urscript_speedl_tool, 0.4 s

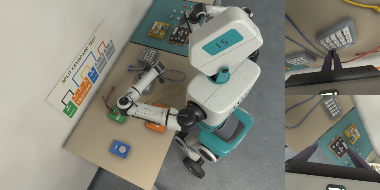R 129 1037 1026, -27 91 31, -24 -37 90, 128. L -179 1172 802, -51 78 36, -58 0 -82, 8. Base. Camera 2017, -12 87 48, 99 14 0

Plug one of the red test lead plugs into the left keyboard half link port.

speedl(in_tool([0.000, 0.000, 0.000, 0.00, 0.00, 0.00]), a=5) # right
rq_move(0) # right
speedl(in_tool([-0.022, -0.002, -0.023, 0.02, -0.07, 0.01]), a=5) # left
rq_move(255) # left
set_base([0.000, 0.000, 0.000])
